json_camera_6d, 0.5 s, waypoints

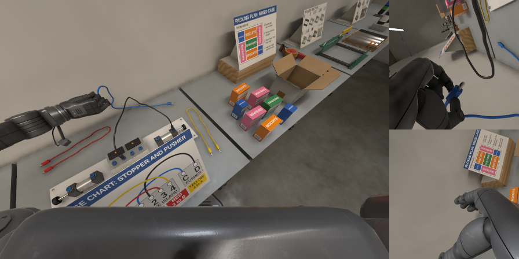R 183 -251 162, -86 -39 34, 51 -54 67, 96, tips 15 -12 123, 21 106 124, 4 106 125, -13 107 122, -28 104 102. L -397 -128 555, -4 -62 79, -100 5 -2, 1, tips 18 -35 105, 18 -58 108, 6 -45 63, -10 -44 56, -22 -42 51. Base. Head 0 56. Camera 640, 0 -55 -84
{"right": {"position": [0.183, -0.251, 0.162], "rotation": [0.077, -0.750, -0.657, 0.513, -0.535, 0.671], "gripper": 0.096, "thumb": [0.015, -0.012, 0.123], "index": [0.021, 0.106, 0.124], "middle": [0.004, 0.106, 0.125], "ring": [-0.013, 0.107, 0.122], "little": [-0.028, 0.104, 0.102]}, "left": {"position": [-0.397, -0.128, 0.555], "rotation": [0.026, 0.785, 0.619, -0.999, 0.047, -0.017], "gripper": 0.001, "thumb": [0.018, -0.035, 0.105], "index": [0.018, -0.058, 0.108], "middle": [0.006, -0.045, 0.063], "ring": [-0.010, -0.044, 0.056], "little": [-0.022, -0.042, 0.051]}, "base": [0.000, 0.000, 0.000], "head": [-0.002, 0.976]}

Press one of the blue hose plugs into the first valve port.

{"right": {"position": [0.183, -0.250, 0.161], "rotation": [0.080, -0.750, -0.657, 0.514, -0.533, 0.672], "gripper": 0.096, "thumb": [0.015, -0.012, 0.123], "index": [0.021, 0.106, 0.124], "middle": [0.004, 0.106, 0.125], "ring": [-0.013, 0.107, 0.122], "little": [-0.028, 0.104, 0.102]}, "left": {"position": [-0.378, -0.024, 0.490], "rotation": [0.011, 0.782, 0.623, -0.999, 0.031, -0.021], "gripper": 0.000, "thumb": [0.020, -0.052, 0.095], "index": [0.022, -0.038, 0.094], "middle": [0.006, -0.045, 0.063], "ring": [-0.011, -0.043, 0.055], "little": [-0.022, -0.042, 0.051]}, "base": [0.000, 0.000, 0.000], "head": [-0.001, 0.973]}
